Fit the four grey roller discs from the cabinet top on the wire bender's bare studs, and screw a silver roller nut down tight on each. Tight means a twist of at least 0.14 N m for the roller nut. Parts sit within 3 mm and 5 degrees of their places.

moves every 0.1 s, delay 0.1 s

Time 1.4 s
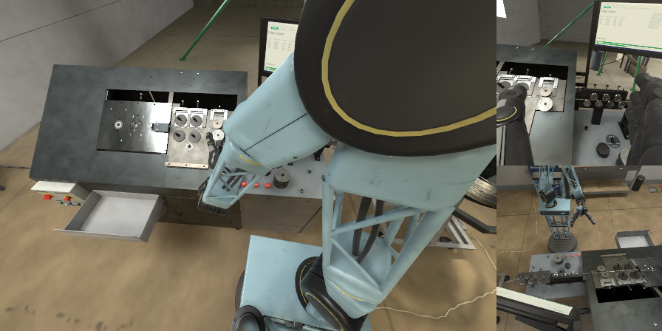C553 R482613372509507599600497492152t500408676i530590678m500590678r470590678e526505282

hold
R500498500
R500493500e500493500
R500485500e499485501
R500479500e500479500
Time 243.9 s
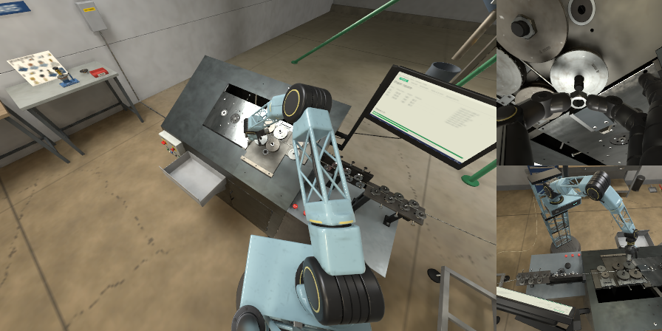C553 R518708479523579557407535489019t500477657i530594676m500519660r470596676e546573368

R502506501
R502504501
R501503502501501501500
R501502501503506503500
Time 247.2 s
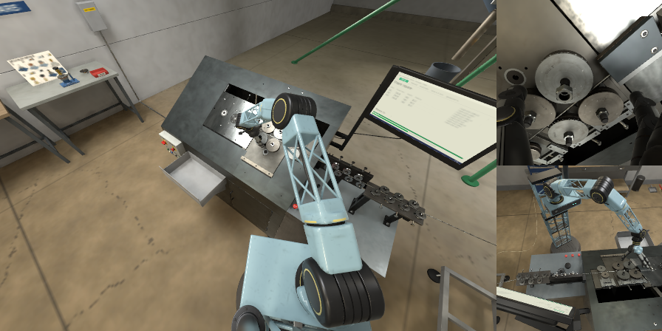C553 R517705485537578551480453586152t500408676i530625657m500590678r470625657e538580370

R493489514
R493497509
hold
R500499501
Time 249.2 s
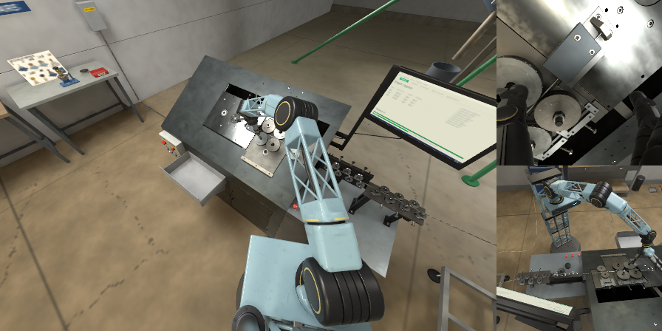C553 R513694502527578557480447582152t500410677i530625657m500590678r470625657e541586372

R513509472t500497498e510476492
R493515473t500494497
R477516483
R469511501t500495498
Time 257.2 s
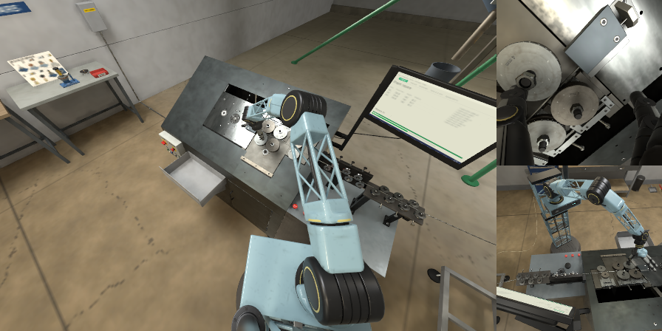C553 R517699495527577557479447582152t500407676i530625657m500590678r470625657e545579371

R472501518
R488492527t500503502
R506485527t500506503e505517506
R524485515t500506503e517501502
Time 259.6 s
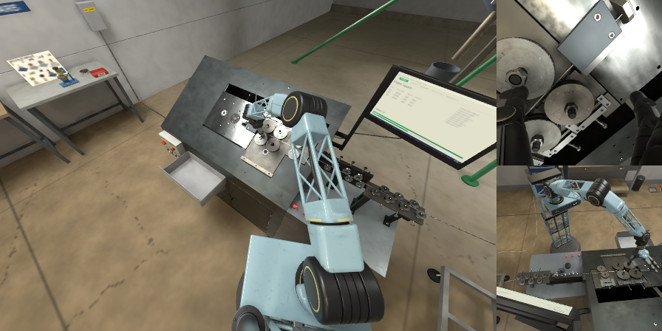C553 R519698497527577557479447582152t500410677i530625657m500590678r470625657e546581372

R469511502t500497499
R471503518
R489492526
R508485526t500505502
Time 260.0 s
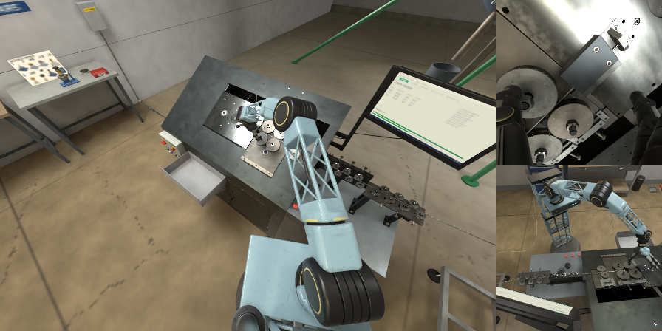C553 R509701498527578557479447582152t500403674i530625657m500590678r470625657e540586372

R523485515t500504502
R532489500
R527499483500499499500e520477494
R514508472
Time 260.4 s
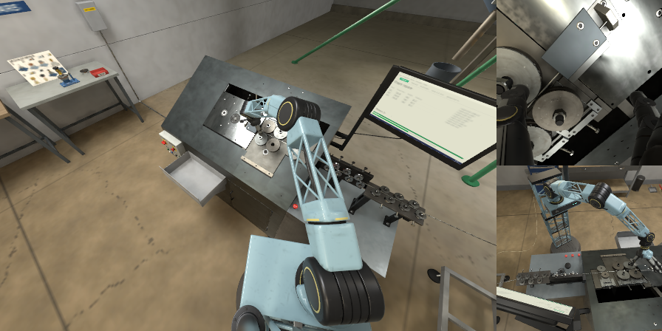C553 R518696503527578557480447582152t500411677i530625657m500590678r470625657e543587373

R493514475t500497499
R476515485t500496498
R469510502t500496498
R471502518
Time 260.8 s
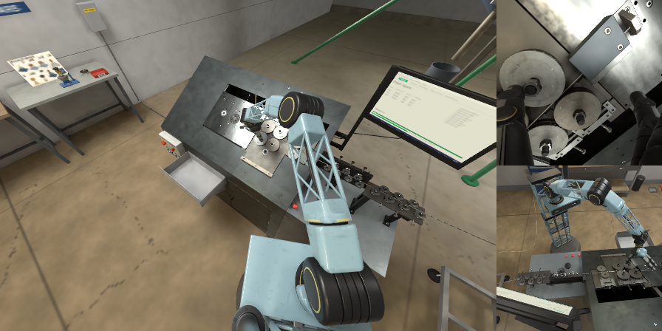C553 R514701494527578557478447582152t500405675i530625657m500590678r470625657e543581372

R487492527t500503501
R507485527t500505503
R524485514t500505502
R533489499t500503502e522485498
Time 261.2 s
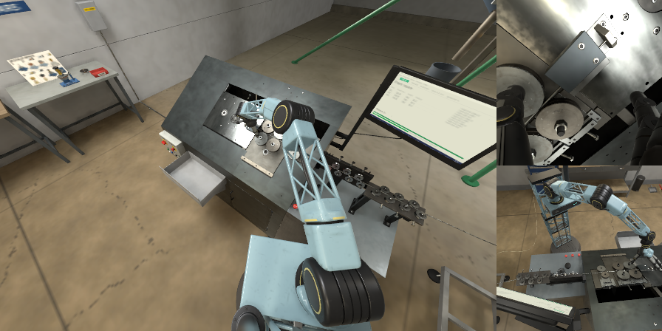C553 R511698504527578556480447583152t500407676i530625657m500590678r470625657e540590373

R528498483
R513508473t500497499
R492513476t500498499
R477516485t500496498
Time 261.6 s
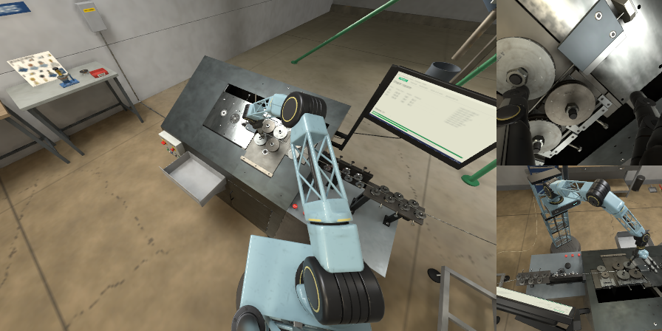C553 R519698497527577557479447582152t500411678i530625657m500590678r470625657e546581372

R469511502t500497498
R471502518
R486492527
R507485527t500505502e506517506
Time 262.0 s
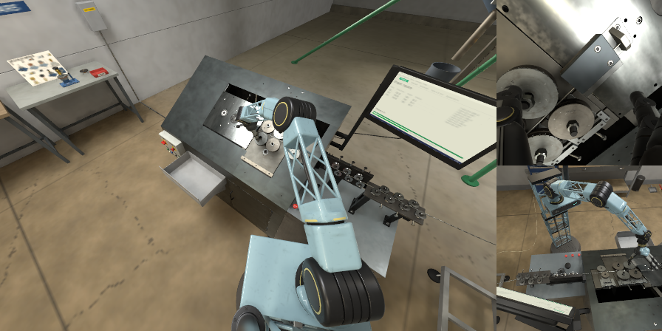C553 R509701499527578556479448583152t500403674i530625657m500590678r470625657e540586372

R525485515t500504502
R533489499
R526498483
R512508473
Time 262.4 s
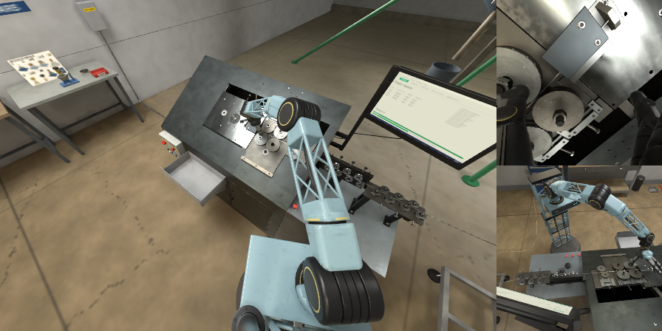C553 R518696503527578557480447582152t500411677i530625657m500590678r470625657e544588373

R493514476t500497499
R477516485t500496498
R469510502t500496498e485517504
R472501518
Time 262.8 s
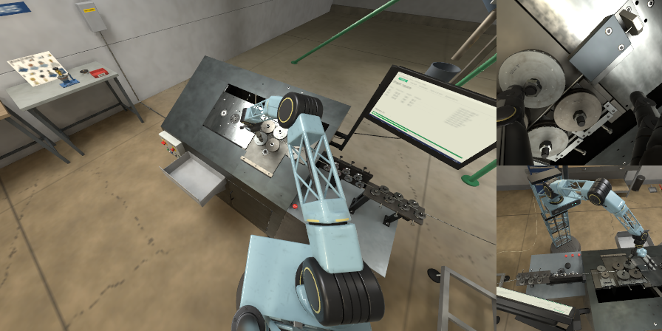C553 R514702495527578557478447582152t500405675i530625657m500590678r470625657e542581372

R489492527t500503501
R506485527t500505502
R523485515t500506503
R533489500t500504502
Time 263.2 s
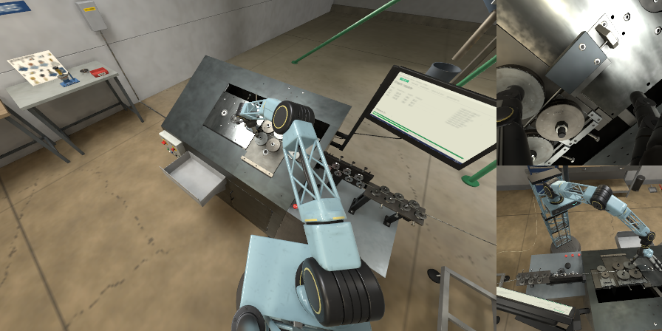C553 R511699504527578556480447583152t500407675i530625657m500590678r470625657e540591374

R528498483e519476495
R513507473
R492514475t500497499
R479516483t500496499
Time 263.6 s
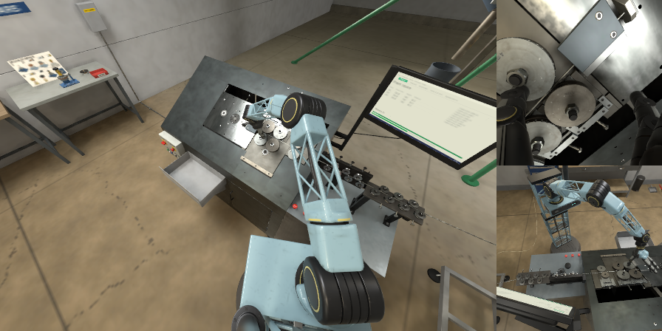C553 R520699497527577557479447582152t500411677i530625657m500590678r470625657e546582372

R480511492t500496499
hold
R498500500
R501499500
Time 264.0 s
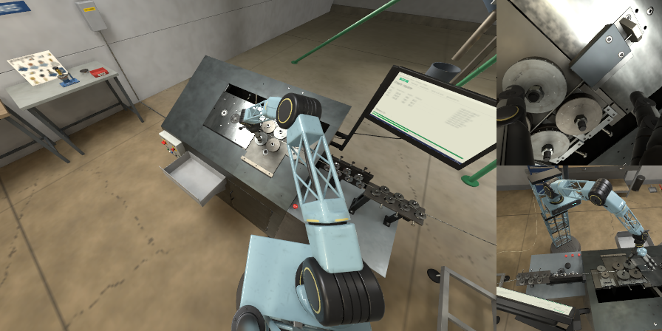C553 R515703494527578557479447582152t500405675i530625657m500590678r470625657e542582371

Rt500502500
hold
Rt500502500
Rt500502500
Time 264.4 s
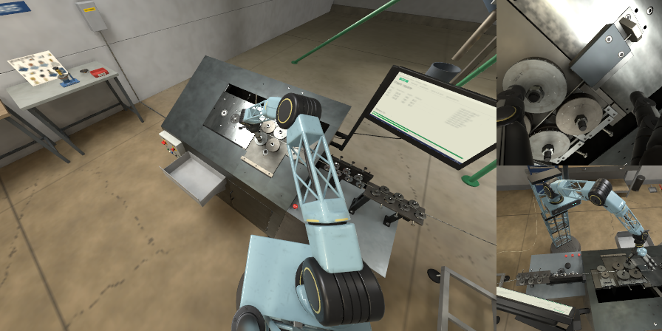C553 R514703494527578557479447582152t500406675i530625657m500590678r470625657e542582372

Rt500502501
hold
Rt500502501
Rt500503501
R495499506
R484498515
R484494524t500504502
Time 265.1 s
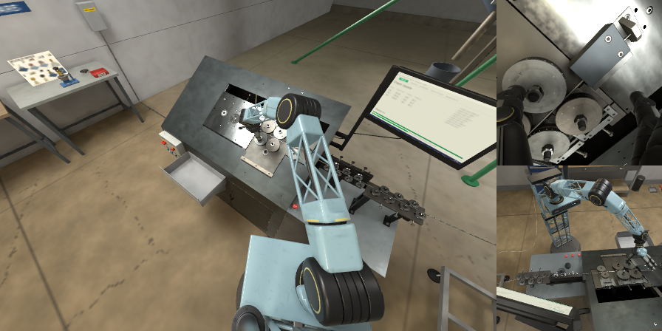C553 R513703495527578557479447582152t500406675i530625657m500590678r470625657e542583372

R497488528
R516485521t500507504
R530487507e521492499
R531494491t500501501
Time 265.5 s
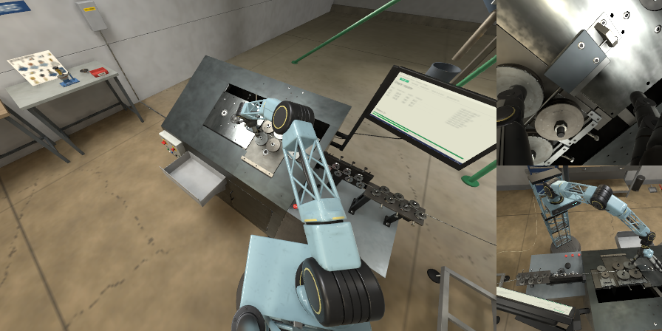C553 R512699504527578556480447583152t500409677i530625657m500590678r470625657e541591374

R519504477t500498499
R501512474t500497498
R484515480
R473513493t500496498
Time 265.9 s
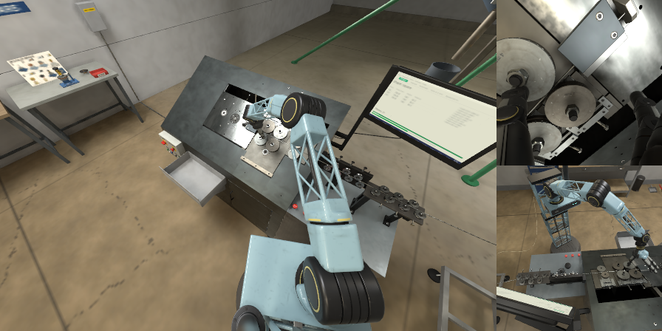C553 R520699498527577557479447582152t500411677i530625657m500590678r470625657e546582372

R468507510t500498499
R477496523
R496488529t500505503e501524507
R517485522t500506503e512510504
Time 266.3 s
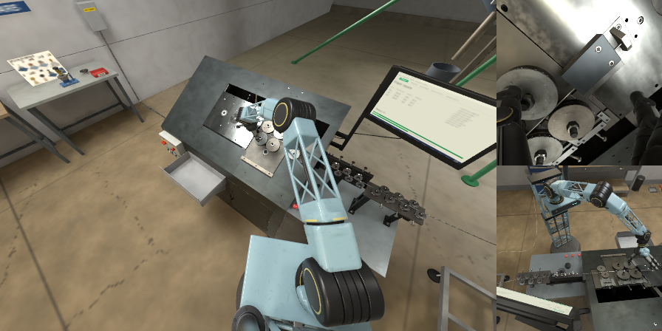C553 R510702499527578556479448583152t500402673i530625657m500590678r470625657e539588373

R531487508t500505503e518492500
R534493492e520479496
R523503477
R504512473t500496498
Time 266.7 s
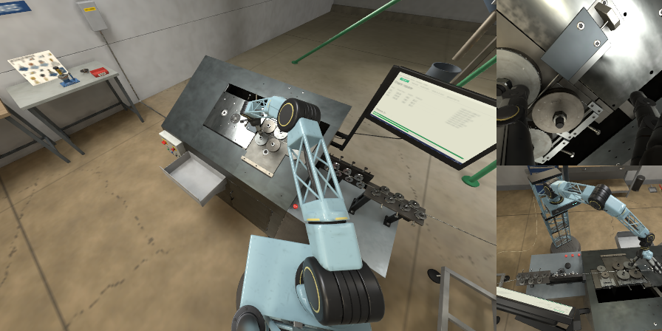C553 R518697503527578557480447582152t500413679i530625657m500590678r470625657e545587373

R484515480t500497498
R473514493t500495497
R466507510t500497498
R477496523
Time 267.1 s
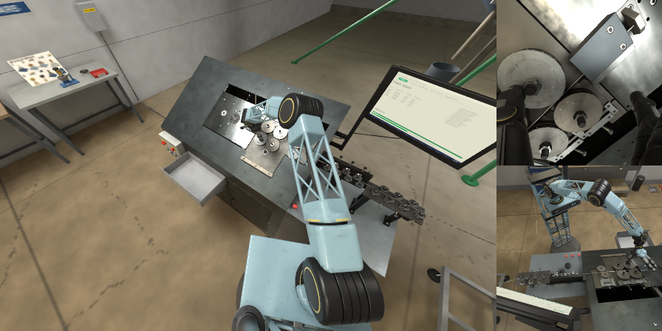C553 R515703495527578557478447582152t500405675i530625657m500590678r470625657e542583372

R495488529t500505502
R518484522t500505503
R530487508t500504502e521492499
R532493491e523480497
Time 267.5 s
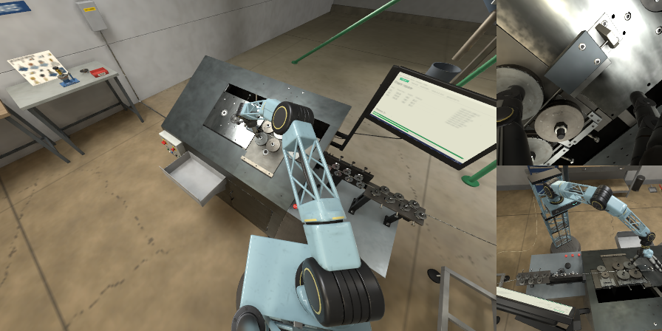C553 R511699504527578556480447583152t500408676i530625657m500590678r470625657e540591374

R521503477
R503512473t500497499
R483515479t500496499
R472513494t500496499
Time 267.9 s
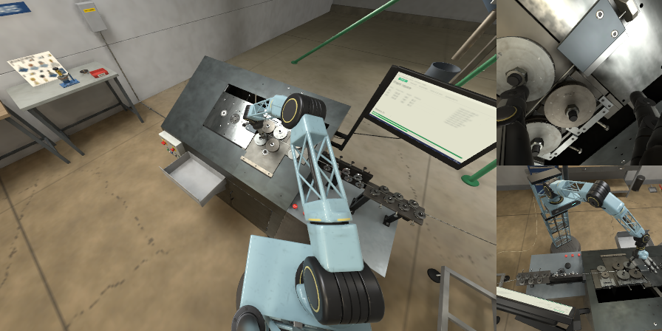C553 R520700498527577557479447582152t500410677i530625657m500590678r470625657e546582372

R469505511
R480496523t500503501
R497488529
R516484522t500507503
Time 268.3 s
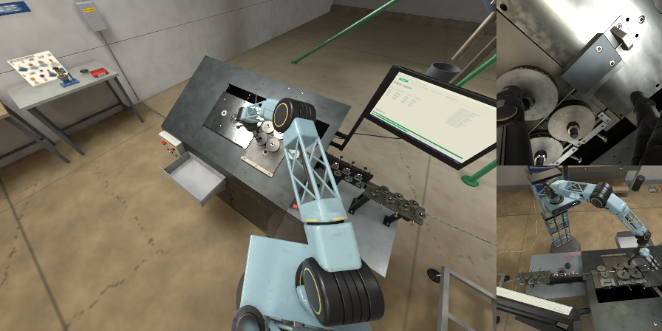C553 R510703499527578556479448583152t500402674i530625657m500590678r470625657e540589373

R530485508t500506502e520492500
R532493491e523480496
R521503477
R502511474t500497499
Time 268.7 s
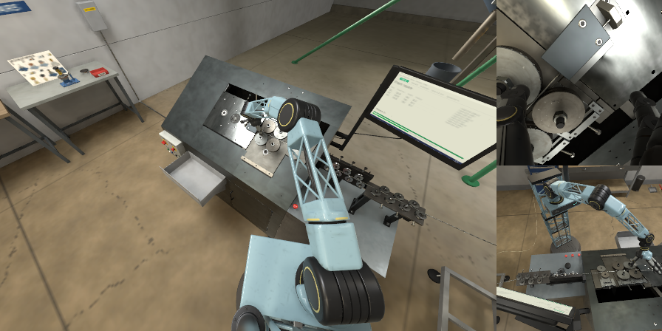C553 R518698503527578557480447582152t500411677i530625657m500590678r470625657e545587373

R483515480t500496499
R473512495t500496499
R469506511
R479496523
